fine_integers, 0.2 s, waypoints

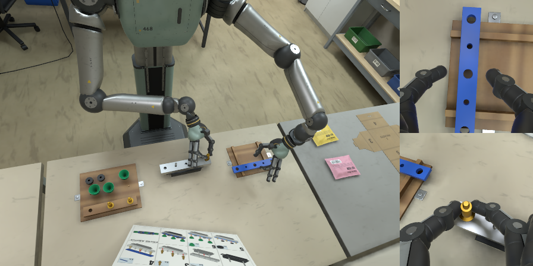R 535 129 105, 71 30 -63, 41 -91 3, 8, tips 0 -14 144, 23 87 141, 0 12 146, -23 87 142. L 603 369 80, 4 -53 -85, -100 0 -5, 47, tips 0 33 145, 23 -102 130, 0 -32 147, -23 -102 129. Base. Camera 910 -149 972, -47 27 -84, 27 95 15
53454,12853,10452,-26394,-5883,-12666,782,0,-1365,14438,2303,8677,14141,0,1188,14583,-2303,8674,14150,60340,36943,8009,19122,-19337,5978,4748,0,3349,14509,2303,-10205,12964,0,-3170,14679,-2303,-10236,12917,0,0,0

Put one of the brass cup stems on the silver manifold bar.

53432,12830,9866,-26389,-5882,-12661,0,0,57,13809,2303,8670,14146,0,-1058,13470,-2303,8910,13912,60318,36920,8042,19123,-19335,5978,4696,0,3341,14518,2303,-10234,12938,0,-3159,14685,-2303,-10244,12909,7,-14,-2
